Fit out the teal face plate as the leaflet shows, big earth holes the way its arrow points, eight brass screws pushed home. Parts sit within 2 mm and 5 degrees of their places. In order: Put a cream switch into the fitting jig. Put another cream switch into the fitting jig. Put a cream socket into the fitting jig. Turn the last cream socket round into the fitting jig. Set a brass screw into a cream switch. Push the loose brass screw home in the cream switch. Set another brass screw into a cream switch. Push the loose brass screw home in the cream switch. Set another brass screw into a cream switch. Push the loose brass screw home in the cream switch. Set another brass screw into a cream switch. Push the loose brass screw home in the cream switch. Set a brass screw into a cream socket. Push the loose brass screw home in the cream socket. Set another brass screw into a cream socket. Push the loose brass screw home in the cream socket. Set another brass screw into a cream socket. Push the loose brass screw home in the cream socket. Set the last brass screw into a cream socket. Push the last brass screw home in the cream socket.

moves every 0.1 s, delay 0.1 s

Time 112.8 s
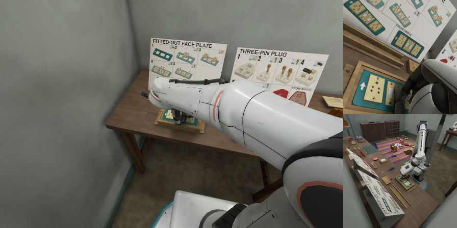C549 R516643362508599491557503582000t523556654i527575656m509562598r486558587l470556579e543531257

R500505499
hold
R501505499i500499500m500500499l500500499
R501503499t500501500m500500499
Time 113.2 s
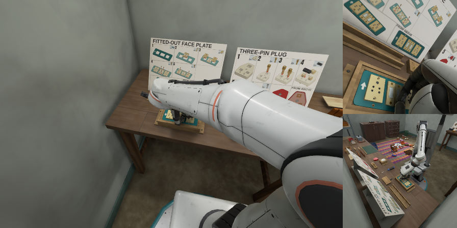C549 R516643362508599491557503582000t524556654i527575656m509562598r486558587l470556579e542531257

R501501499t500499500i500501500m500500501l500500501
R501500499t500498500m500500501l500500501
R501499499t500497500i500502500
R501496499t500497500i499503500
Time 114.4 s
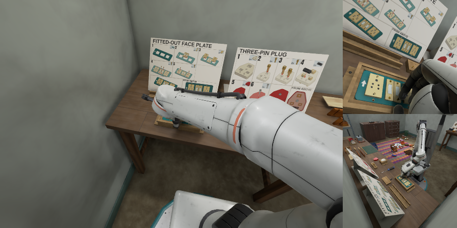C549 R514641359500600500557500582004t524548655i525585657m509562605r486558593l470556584e547531249

R501505500r500499501
R501506500500500500500
R501507499
hold
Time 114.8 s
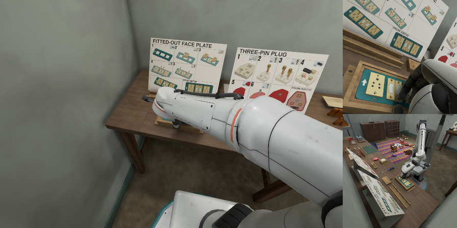C549 R515643359500600500557500582003t524548655i526584655m509562605r486557593l470555584e547531249

R500504499i499501502
hold
Ri499501503
R500502499
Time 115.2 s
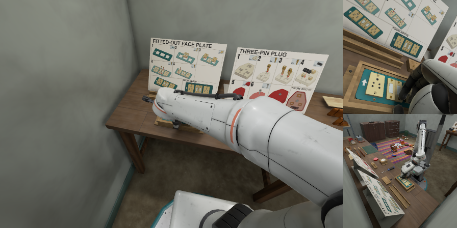C549 R514643359500600501557499582003t524549655i526584655m509562605r486557593l470555584e547531249

R500496499i499502504
R501489500
R506486505497500498500
R512487512495500495500i500499499
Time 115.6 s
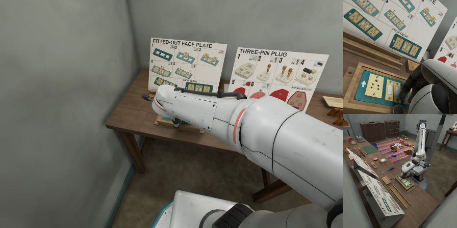C549 R515640359500600500557500582004t524549655i525586659m509562605r486557593l470555584e548531248

R518493522494500493500i500499498
R523497528493501492500
R527500532492501491500
R529500534493500491500
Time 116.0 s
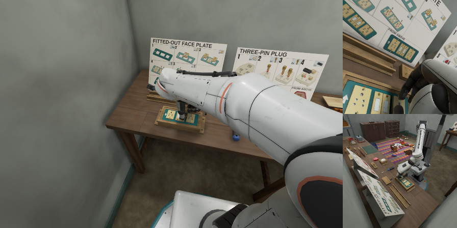C549 R526637371512598487558503581004t524548655i525585657m509562605r486557593l470555584e541531261

R530500535493500491500i501500500m499500500
R530500534493500491500
R529500532494500490500
R527500530494500490500i499500500m501500500
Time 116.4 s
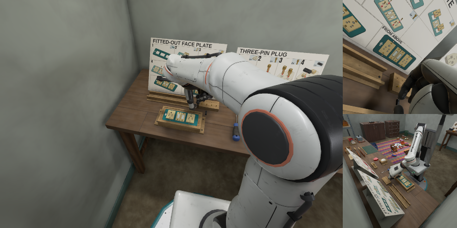C549 R531639384523594477558506581004t524548655i526585657m508562605r486557593l470555584e532536275

R521504524494500491500
R515508518494500491500
R507510509496500493500
R502508503498500496500
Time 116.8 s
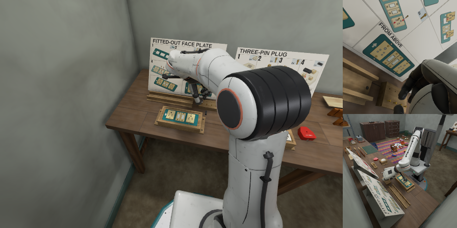C549 R540642393535587466560507580004t524548655i525585657m509562605r486557593l470555584e528543292

R500504500
R500502499500500499500
hold
R501499499
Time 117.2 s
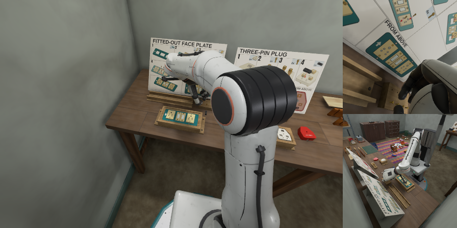C549 R540643393537586465560506580004t524548655i525585657m509562605r486557593l470555584e527544294

hold
hold
R500502500
R499505501
R499506501
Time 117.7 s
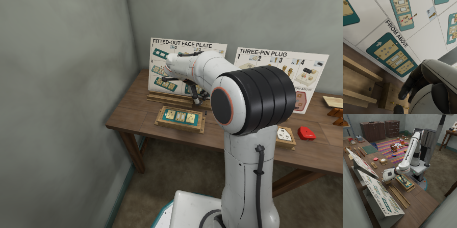C549 R540644394537586466560506580004t524548655i525585657m509562605r486557593l470555584e527544294

R500505500
R501504499
R501503499
hold
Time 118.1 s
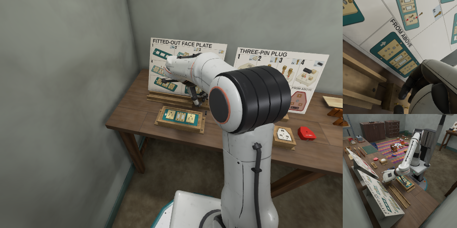C549 R539647394537586466560506580004t524548655i525585657m509562605r486557593l470556584e526545295

hold
Rt500503500i500496500
Rt500505500i501494500
hold
Rt500504500i501494500
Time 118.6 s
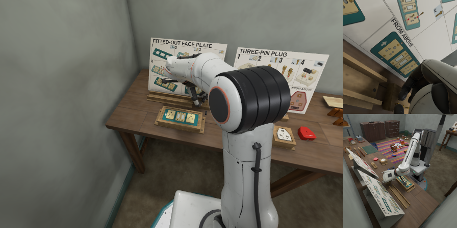C549 R539647394537586466560506580000t524552655i526581657m509562605r486557593l470555584e526545295

Rt500503500i501494500
Rt500504500
Rt500504500i500497499
Rt500500499
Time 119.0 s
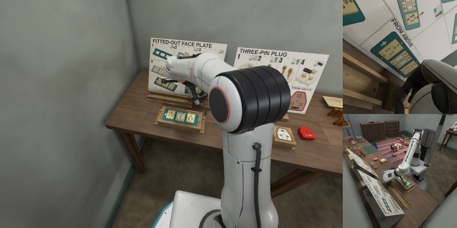C549 R539647394537586466560506580000t524555655i527575658m509562605r486557593l470555584e526545295

Rt500500498i500497498m500500498r500500499l501500499
Rm500500497r500501497l501500498
Rt500502499m500500496r500501497l500501497
Rr500501497
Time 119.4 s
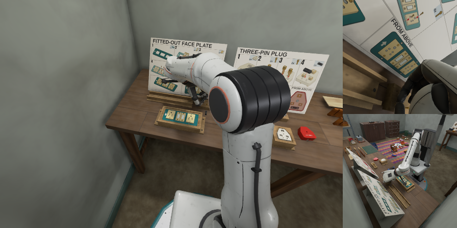C549 R539647394537586466560506580000t524554654i527574657m509562603r486558591l470556583e526545295

hold
R500498499
R500496499
R501492498
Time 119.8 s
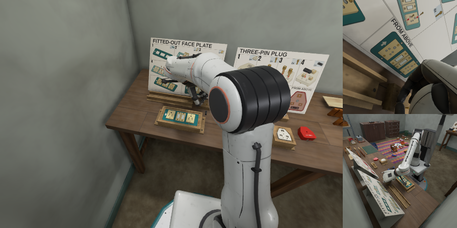C549 R539647394537586466560506580000t524555655i527574657m509562601r486558589l469556581e526545295

R501488498
R501482499
R498478498
R485482492501500501500
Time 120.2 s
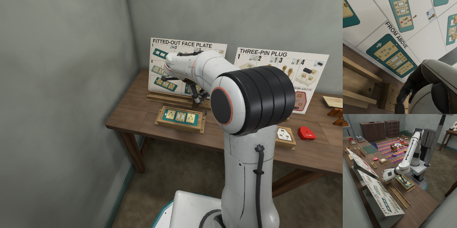C549 R539641394537586466560506580000t524555655i527574657m509562601r486558589l469556581e527544293

R470489485
R461495482501500501500
R458498481
R457500480500500502500
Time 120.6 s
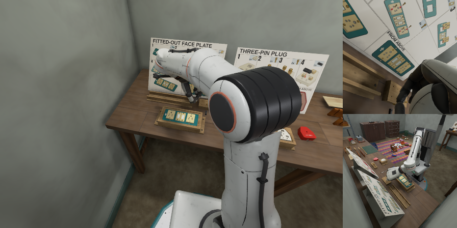C549 R526637388536588468559505580000t524555655i527574657m509562601r486558589l469556581e523542288

R456500480
R461499481500500502500
R465500483
R470500485
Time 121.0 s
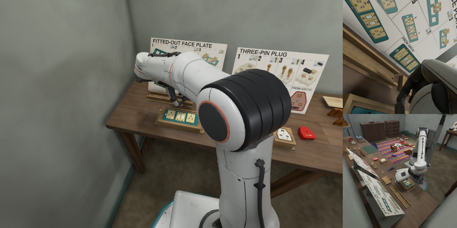C549 R508637380535589469559505581000t524555655i527574657m509562601r486558589l469556581e519542286

R477501489
R486502493
R494503497
R499502499
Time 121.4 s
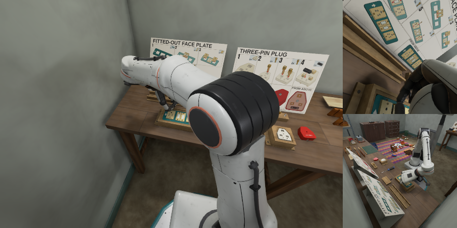C549 R506636376534589469559505580000t524555655i527574657m509562601r486558589l469556581e523541285

R500501499500500502500
R501500499
hold
hold
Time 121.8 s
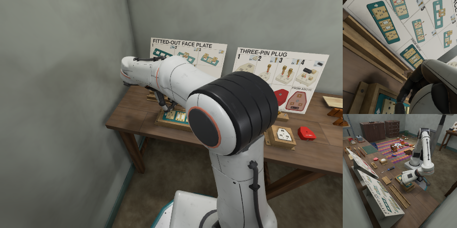C549 R498638376533589468559507580000t524555655i527574657m509562601r486558589l469556581e516543286

hold
R499500501
R498501502
R499502501
R501502499
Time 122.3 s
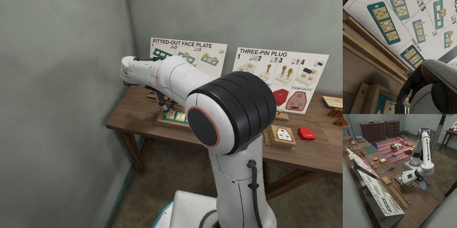C549 R504637377533589468559507580000t524555655i527574657m509562601r486558589l469556581e522541286

R501502499
R502502499
R502502499
R502502499
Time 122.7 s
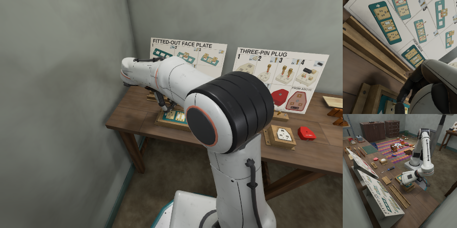C549 R504639377533589468559507580000t524555655i527574657m509562601r486558589l469556581e522542286

R502501499
R502501499
R501500499
hold
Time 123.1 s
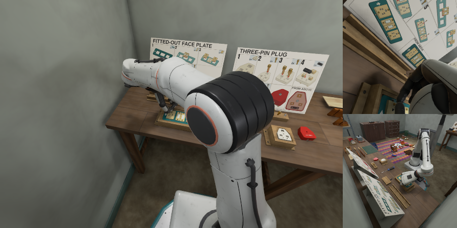C549 R499641377533589468559507580000t524555655i527574657m509562601r486558589l469556581e516543287

hold
R500500499501500500500t501504499i500498500m499500498r499500498l501500499
R499501498502500501500l501500498
R499502498503500504500m500500497r500500498
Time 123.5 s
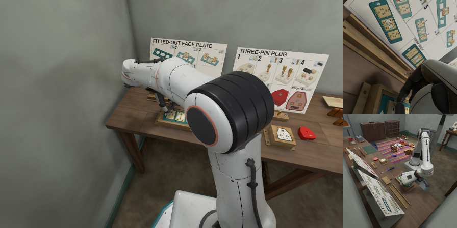C549 R498641377533589469559506580000t524555655i526574657m509562600r486558589l470557581e516543287

R500503498505500507500l500500498
R502502498508500510500
R503501498511500512500
R503501497512500513500
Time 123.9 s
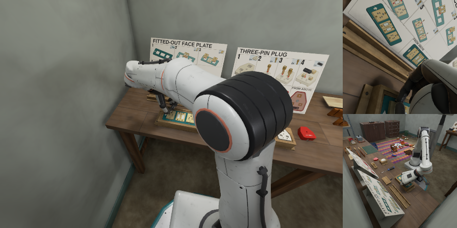C549 R504641377522595478558505581000t523555655i526574657m509562597r486558587l469557578e528537279

R503502497511499513500
R501502497507500508500
R499503498
R499503500
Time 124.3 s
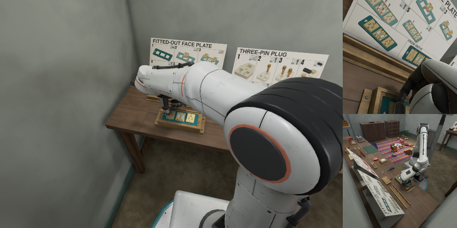C549 R504641377508599490557503582000t524555655i526574657m509562597r486558587l469557578e533534272

R502504501
R504504500
R504505498
R502505497
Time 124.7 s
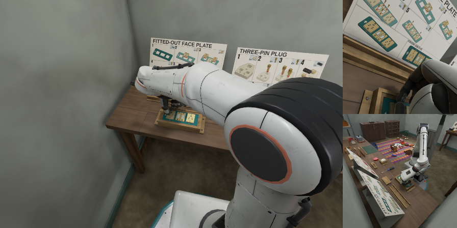C549 R504642377508599491558503582000t524556654i526574657m509562597r486558587l469557578e533534272

R501506497
R500506498
R499505499
R500505499
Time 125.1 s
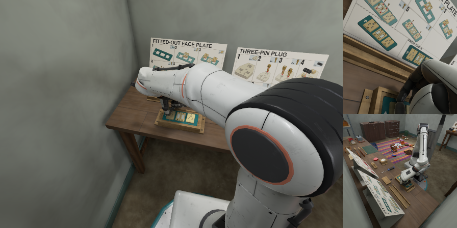C549 R504642377508599491558503582000t524556654i527574657m509562597r486558587l469557578e533534272

R501504499t501502499r500501499
R501502499t501501500i500499500r500500499
R501500499t500499500i500501500r500500501
R501499499i500502500r500500501
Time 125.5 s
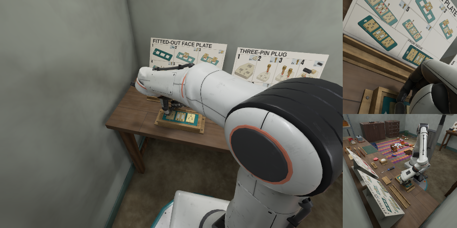C549 R504642377508599491558503582000t523555654i527574657m509562597r486558587l469557578e533534272

R501498499t500498500i500503500
R500496498t500497500i499504500
R500494497t501493500i499509500m500500503r500500503l500500502
R499494495503499503500t501495500m500499505r500499504
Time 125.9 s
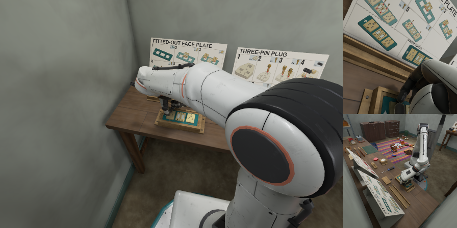C549 R504641376508599491558503582000t523552655i526578657m509562597r486558587l469557578e533534272

R499496492505499505500m500499505r500498504l500500502
R500498491506500505500m499500503r499500503l500500502
R500499492506500505500m499501503r499500503l500500502
R500501495504500503500l500500502
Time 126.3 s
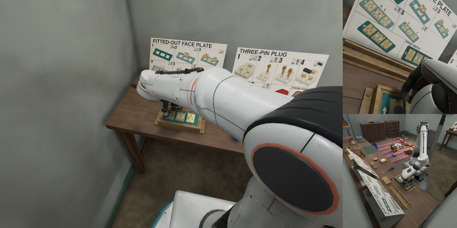C549 R503640374502600498557501582004t524548655i526585657m509561603r486557592l469556581e536533266

R501502498r500500501l501500502
R501504500
R501505500l501499501
R501505499l500499501
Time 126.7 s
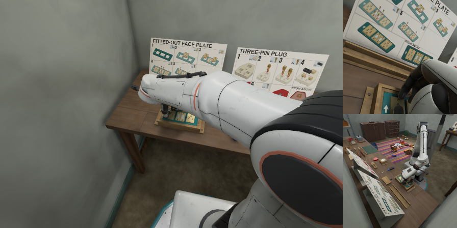C549 R502642374500600500557499582004t524548655i526585656m509562605r486557594l470556583e538532264

R501506499i499500501
hold
Rl501500501
Rm500500501
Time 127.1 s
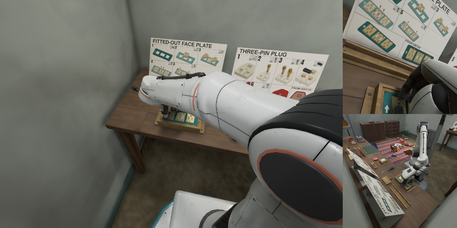C549 R502643374500600501557499582003t524548655i526584655m509562605r486557594l469555584e537532265

Ri499501502
Ri499501503
R501502499i500502503
R501496498
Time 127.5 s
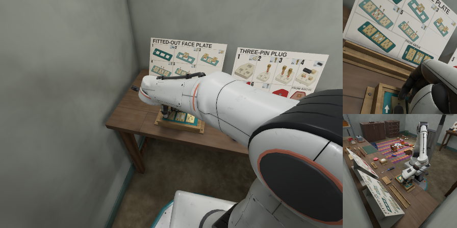C549 R502642374500600501557499582003t524548655i526584656m509561605r486557594l470555585e537532265

R502489499
R510486503497500498500
R519488507495501496500i500499499
R529494512494501493500
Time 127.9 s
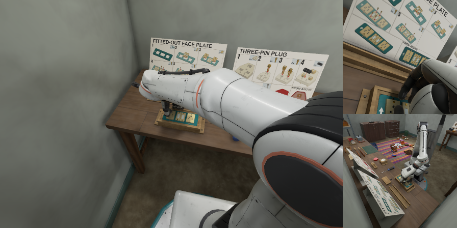C549 R505638375502600498557500582004t524548655i526586658m509562606r486557594l470555585e538532264

R538498515493500492500
R544500517492500491500
R547500518493500491500
R547499518493501491500
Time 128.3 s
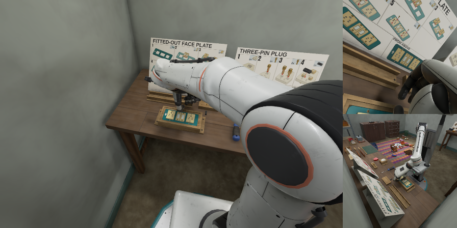C549 R522637381514598486558503582004t524548655i526585657m509562606r486557594l470555585e537533270

R549499518493501490500
R545500517493500490500
R542501516493500490500
R534504513493500490500
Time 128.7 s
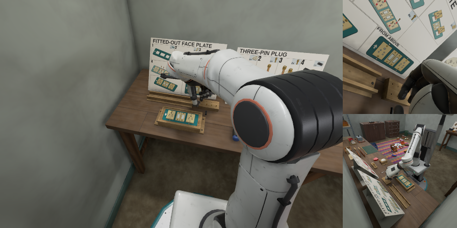C549 R537639388526593475559505581004t524548655i526585657m509562606r486557594l470555585e531538280

R524507509493500491500
R513509505496500493500
R505509502498500495500
R501505500
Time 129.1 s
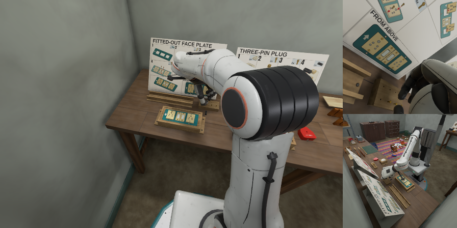C549 R546643391536587466560506580004t524548655i526585657m509562606r486557594l470555585e530542291

R500501500
hold
hold
R499503500
R498506500
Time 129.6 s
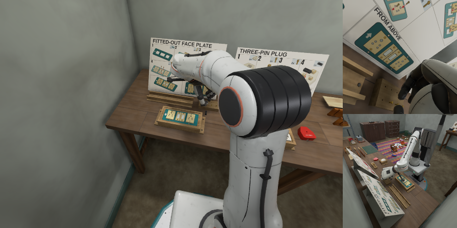C549 R546643392537586466560506580004t524548655i526585657m509562606r486557594l470555585e529542291

R499506500
R500505500
R501504499
R501503499
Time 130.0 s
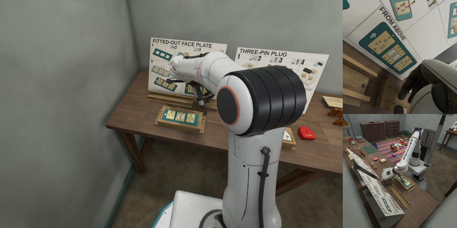C549 R546646392537586466560506580004t524548655i526585657m509562606r486557594l470555585e529543293

hold
hold
Rt500503500i500496499
Rt500505500i500494499
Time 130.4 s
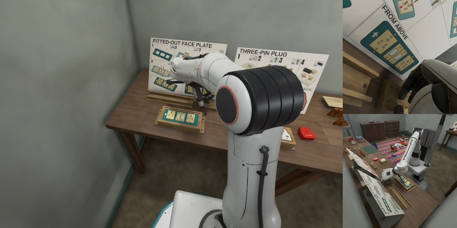C549 R546647392537586466560506580004t524548655i526585657m509562606r486557594l470555585e529543293

hold
Rt500504500i500495500
Rt500503500i501495500
Rt500503500i501495500
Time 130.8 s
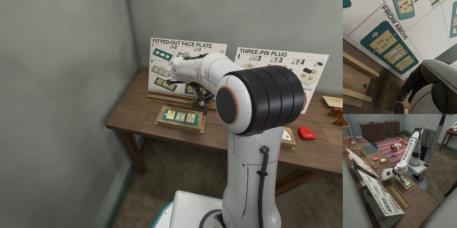C549 R546647392537586466560506580000t524554655i526579657m509561605r486557594l470555585e529543293

Rt500504500i501496500
Rt500504500i500497500
Rt500500499i500499499
Ri500498498m500500498r500500498l500500498
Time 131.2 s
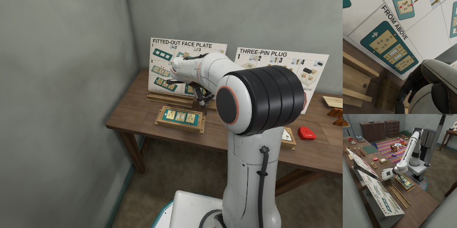C549 R546647392537586466560506580000t524556655i527576658m509562605r486557594l470555585e529543293

Rt500501499i500497499m500500496r500500496l500501497
Rl500501497
Rm500500497r500501497l501500498
hold
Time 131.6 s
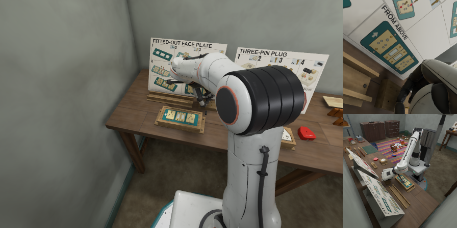C549 R546647392537586466560506580000t524555655i526575657m509562602r486557591l470556582e529543293

Rl500500499
R501498499m500500499
R501496499
R500492498
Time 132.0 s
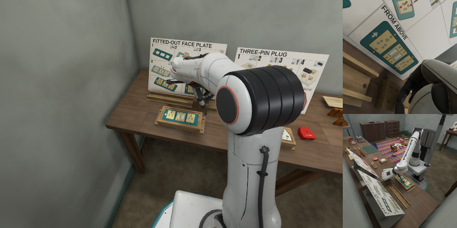C549 R546646392537586466560506580000t524555655i526574657m509562600r486558589l469556580e529543293

R500488498
R500482499
R498478497
R485482490500500501500
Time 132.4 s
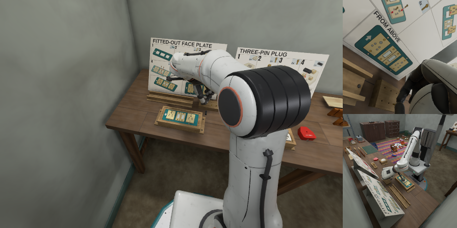C549 R545639392537587466560506580000t524555655i526574657m509562600r486558589l469556580e529542290

R471490482
R462496478500500501500
R458498476
R458499476500500501500
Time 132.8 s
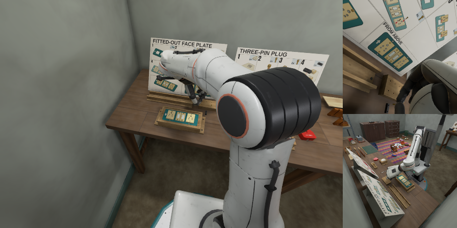C549 R530637384536587467559506580000t524555655i526574657m509562600r486558589l469556580e526540285

R458500476
R457500475500501502500
R458500476500501502500
R461499477500500502500
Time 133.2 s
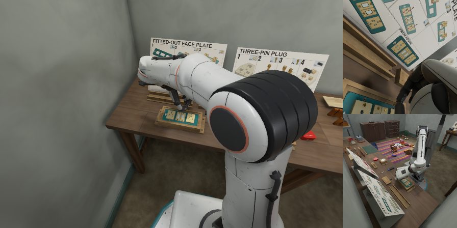C549 R511637374535588469559505580000t524555655i526574657m509562600r486558589l469556580e522539281

R465500479
R471500483
R477501487499501502500
R487502492
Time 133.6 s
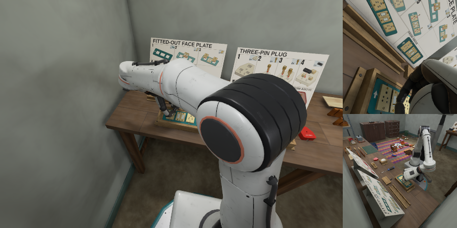C549 R505635367534589469559505580000t524555655i526574657m509562600r486558589l469556580e526538279

R494503496
R498503498
R500502499
hold
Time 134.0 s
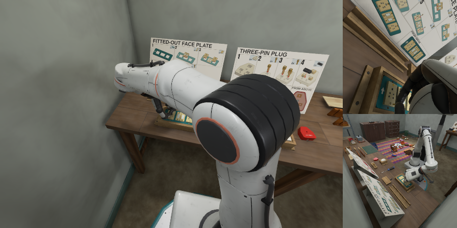C549 R502637365533589468560506580000t524555655i526574657m509562600r486558589l469556580e524538279

hold
hold
R501500500
R500502501
R500503500
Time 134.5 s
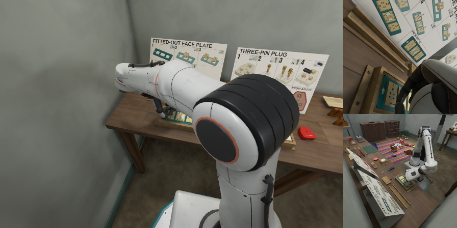C549 R502638365533589468560507580000t524555655i526574657m509562600r486558589l469556580e524538280

R501503500
R502502499
R503502499
R502501499
